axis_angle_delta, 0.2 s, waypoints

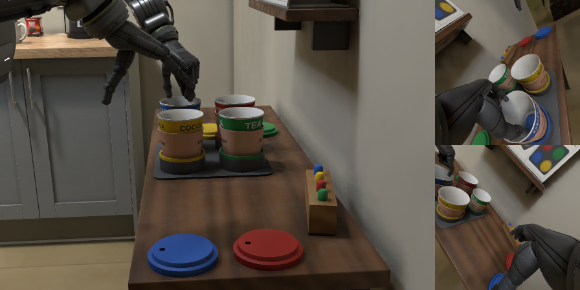R 429 -300 202, 0 0 -100, 97 26 0, 81, tips 13 -21 98, 18 99 98, 3 99 100, -10 99 97, -24 97 79. L 479 61 127, 1 0 -100, -70 71 -1, 33, tips 13 -8 104, 12 -70 105, 5 -37 61, -8 -34 54, -18 -33 50. Base. Camera 472 -1075 370, 7 95 -30, 100 -8 -1

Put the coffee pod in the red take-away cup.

right position: 0.0 0.0 0.0; thumb: 0.0 0.0 0.0; index: 0.0 0.0 0.0; middle: 0.0 0.0 0.1; ring: 0.0 -0.1 0.1; little: 0.0 0.0 0.0
left position: -0.2 2.0 1.9; rotation: 0.14 0.20 0.97 0.5; gripper: 3.3; thumb: 0.0 0.0 0.0; index: 0.0 0.0 0.0; middle: 0.0 0.0 0.0; ring: 0.0 0.0 0.1; little: 0.0 0.0 0.0
base: 0.0 0.0 0.0
